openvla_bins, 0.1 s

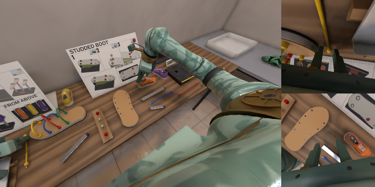R -9 -86 529, -34 55 76, 10 -79 61, 40. L -566 219 470, -22 1 98, -94 28 -21, 25. Base. Camera 1329, 0 -62 -79

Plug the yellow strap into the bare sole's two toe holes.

128 128 128 128 128 128 92 128 129 129 128 128 128 58 128 128 128
